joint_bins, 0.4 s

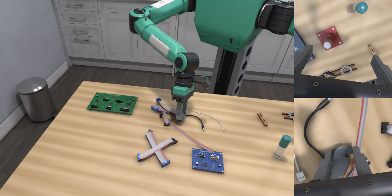R joints 86 2 -96 79 -107 68 -24, 634 153 31, 28 21 -94, 92 21 33, 37. L joints 96 85 -81 108 95 -104 24, 464 523 188, 0 0 -100, 0 -100 0, 110. Torso joints 561. Camera 1176 503 603, -56 -56 -61, -70 71 -1

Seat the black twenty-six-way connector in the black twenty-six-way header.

147 91 96 112 116 168 94 78 128 128 128 128 128 128 128 255 128
